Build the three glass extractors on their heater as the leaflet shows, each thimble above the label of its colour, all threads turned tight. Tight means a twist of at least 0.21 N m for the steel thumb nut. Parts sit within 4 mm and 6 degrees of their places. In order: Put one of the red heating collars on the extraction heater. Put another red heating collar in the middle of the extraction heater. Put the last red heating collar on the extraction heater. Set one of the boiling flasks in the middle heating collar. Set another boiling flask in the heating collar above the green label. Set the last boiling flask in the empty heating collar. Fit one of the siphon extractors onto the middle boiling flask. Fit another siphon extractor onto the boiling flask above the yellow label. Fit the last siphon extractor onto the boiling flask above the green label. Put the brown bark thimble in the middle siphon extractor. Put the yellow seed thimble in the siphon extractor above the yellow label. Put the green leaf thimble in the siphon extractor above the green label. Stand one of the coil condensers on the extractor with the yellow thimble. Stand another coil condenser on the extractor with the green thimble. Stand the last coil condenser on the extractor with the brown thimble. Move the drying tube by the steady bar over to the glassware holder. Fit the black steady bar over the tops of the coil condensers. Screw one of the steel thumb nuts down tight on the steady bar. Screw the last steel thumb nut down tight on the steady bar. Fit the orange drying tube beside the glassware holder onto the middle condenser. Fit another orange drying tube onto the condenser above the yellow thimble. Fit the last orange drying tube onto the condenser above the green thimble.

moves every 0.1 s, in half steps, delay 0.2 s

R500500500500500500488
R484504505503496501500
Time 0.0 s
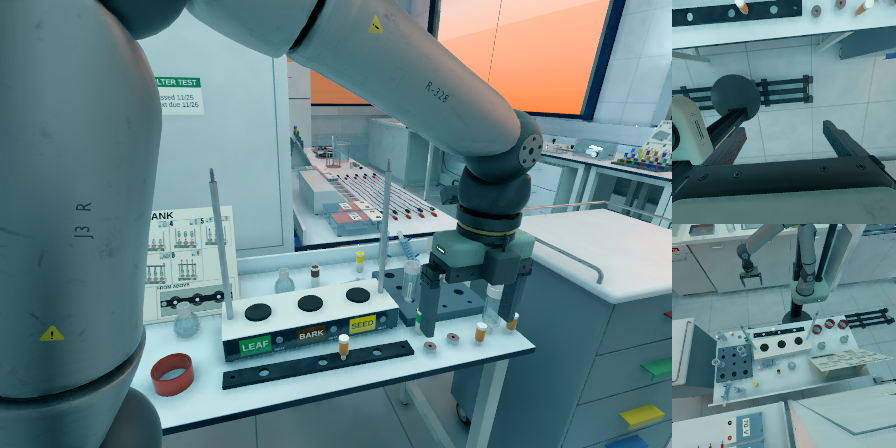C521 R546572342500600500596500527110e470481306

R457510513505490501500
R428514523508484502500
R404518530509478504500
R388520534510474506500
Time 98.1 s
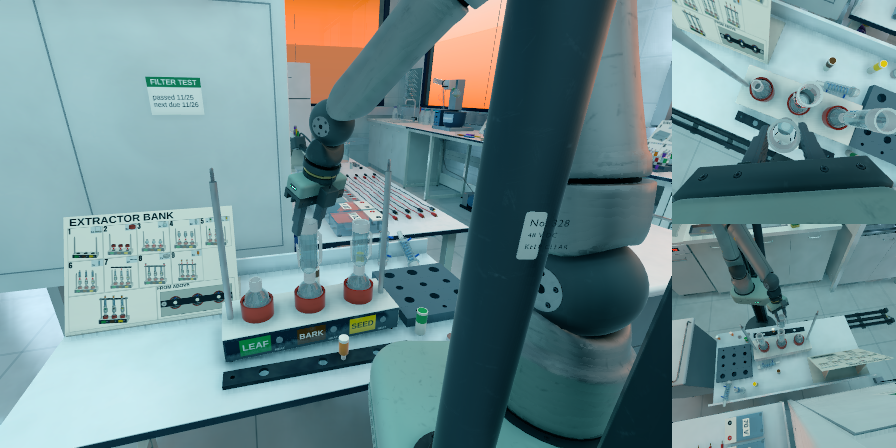C521 R479566411477594525573500568041e555458356

R402498535501512501500
R422508532501512501500
R448514524501508501500
R473518513
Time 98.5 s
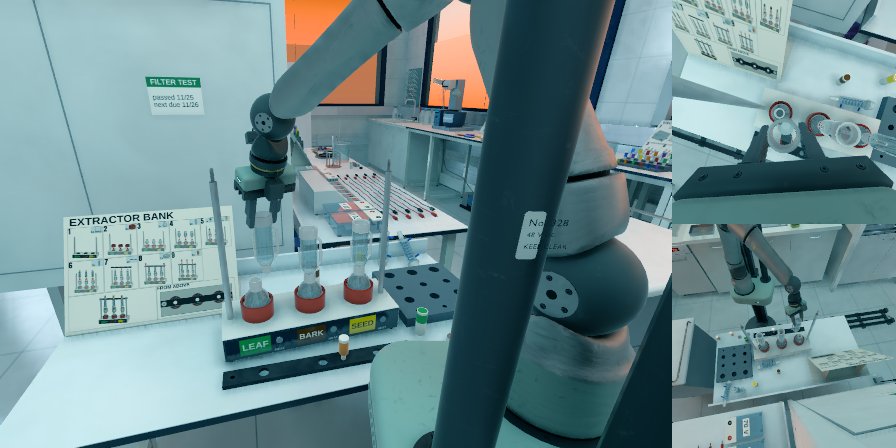C521 R460566416479594527578500562041e544463365

R492514506
R497506500
hold
hold
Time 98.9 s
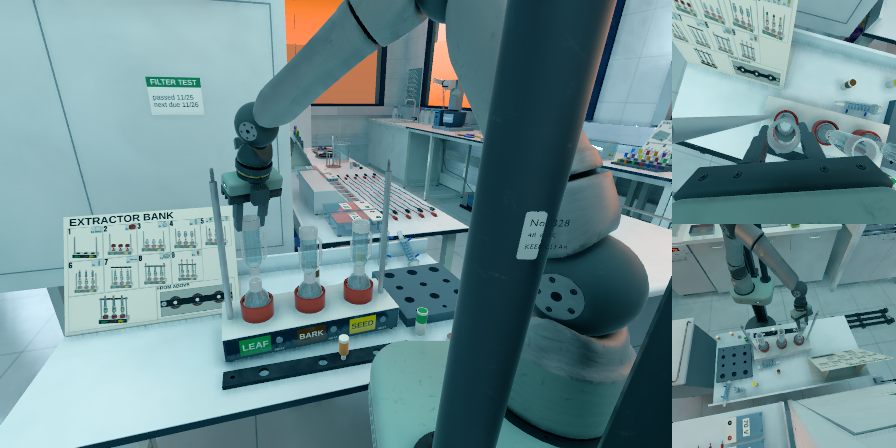C521 R454569419479594528580500560041e537467370

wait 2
R501502501500502500500
R501504501
R500506500499502501500
R503506500
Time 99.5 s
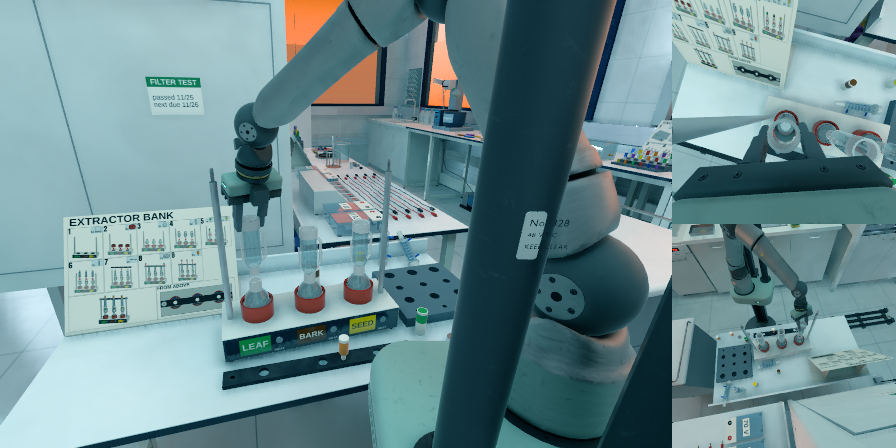C521 R454569419479594528580500560041e537467370

R503508500500502500500
R500508500
R499508501
R500508500
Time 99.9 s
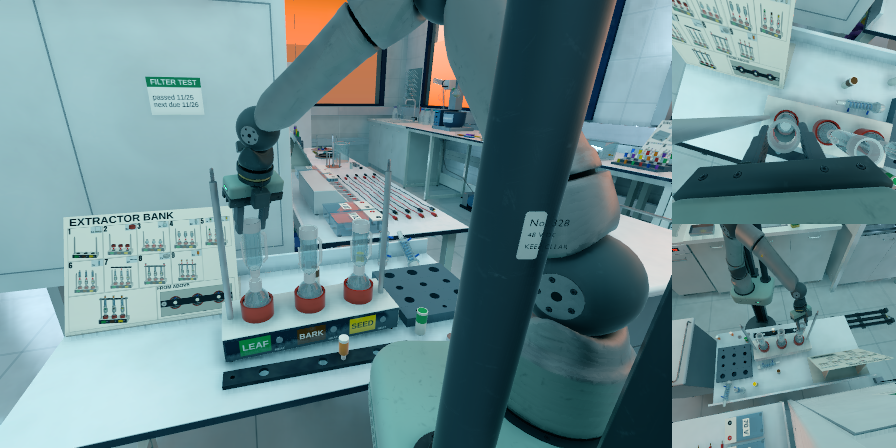C521 R454571419479594528581501559041e536468370

R500510500
R500510500
R500510500
R499510499
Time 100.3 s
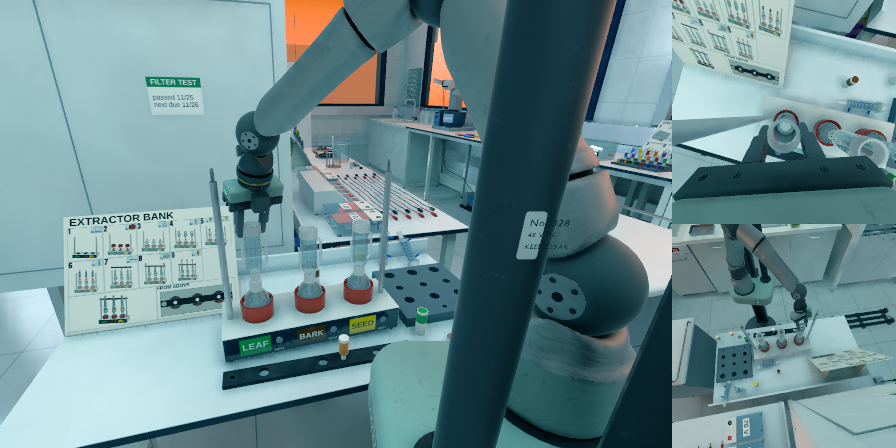C521 R454573419479594528581501559041e535468370

R499510499
R500510500
R501508501
R501508501
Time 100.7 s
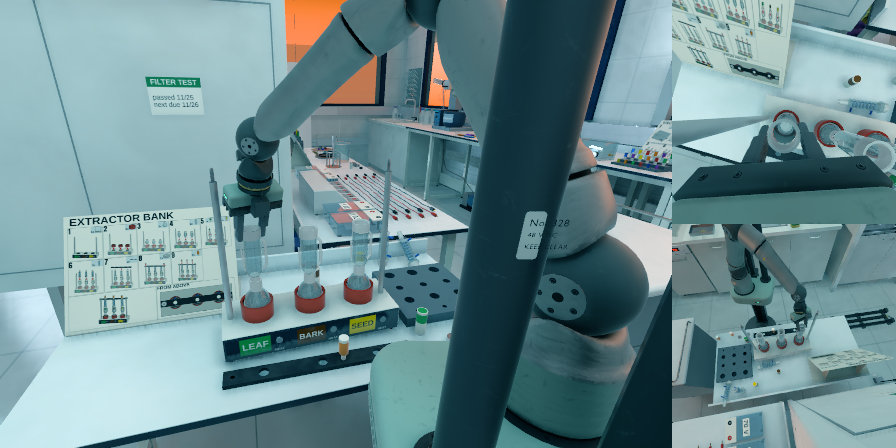C521 R454575419479594528581501559041e534469371

R500510500
R500510500
R501506499
R501502499
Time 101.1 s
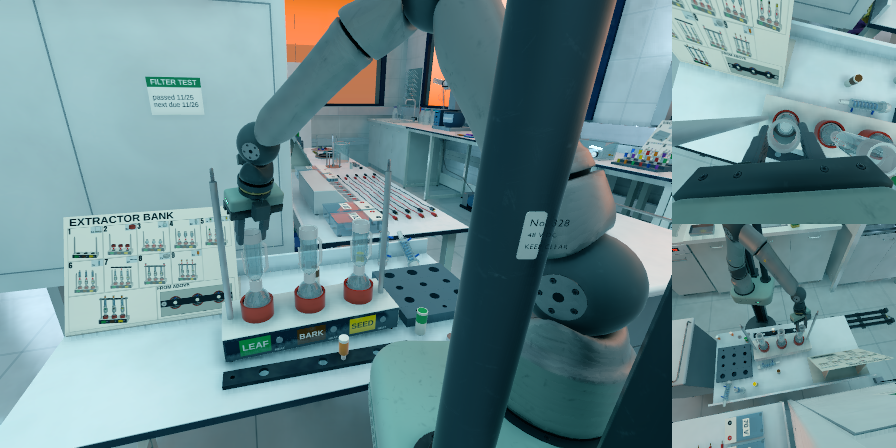C521 R454578419479594528581501559041e533470372

hold
hold
R500502500500500500525
hold
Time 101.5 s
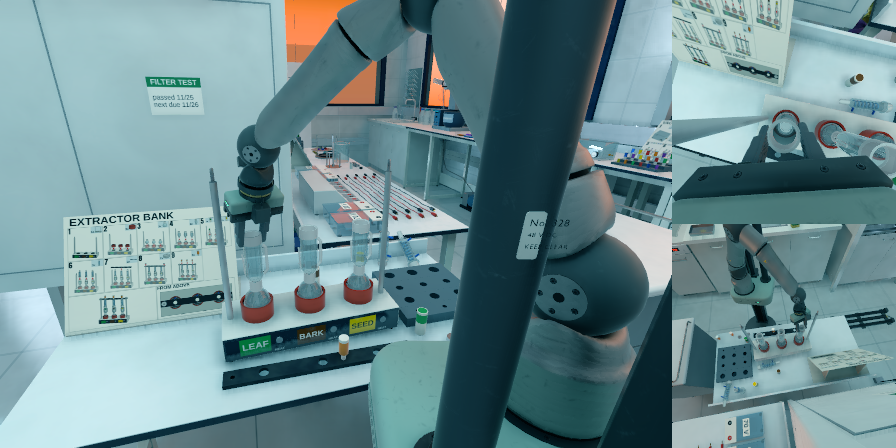C521 R454578419479594528581501559041e533470372

hold
hold
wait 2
R506472494
R514442492500504500500
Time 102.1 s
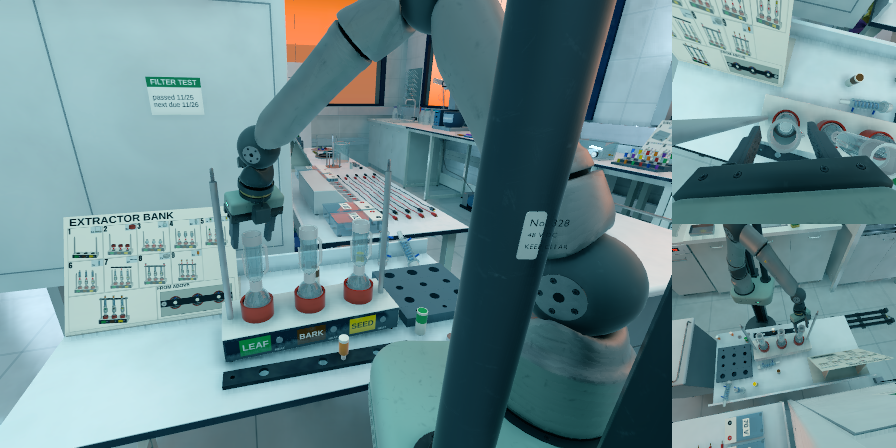C521 R454578419479594528581501559066e533470372

R525424503500508500500
R531424520499514499500
R534438545499522499500
R537460565500530500500
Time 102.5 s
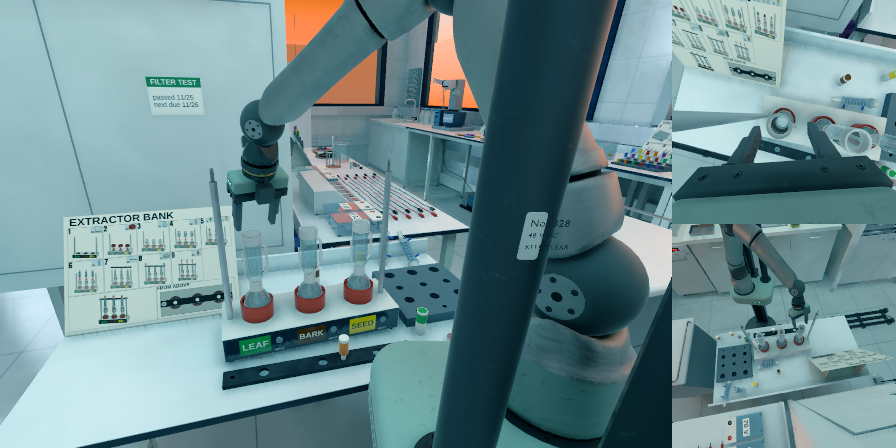C521 R458566419480594529583501555066e539466367

R538492581499544499500
R538516583496558499500
R535538583496564499500
R535556581496562499500
